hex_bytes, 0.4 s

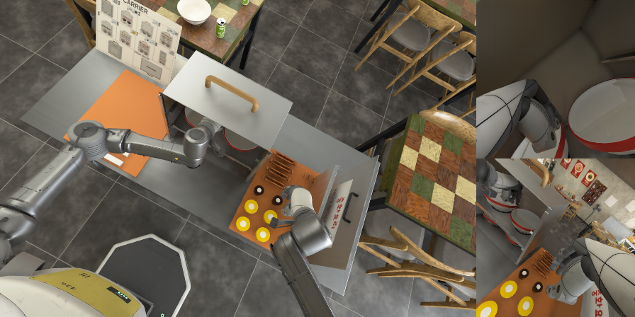R 291 769 129, 0 100 0, 29 0 96, 28, tips 15 28 134, 25 72 135, 6 73 135, -11 43 71. L 90 850 473, 22 87 44, -40 50 -77, 0, tips 22 -47 87, 19 -52 134, 7 -47 80, -11 -44 72. Base. Camera 1077, 16 93 33, 99 -17 0

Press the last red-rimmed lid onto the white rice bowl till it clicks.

800800800800800800BBE800800800800800800800800800800800800ABF87B7FA802853880FFF800800800800800800800800800800800800800800800
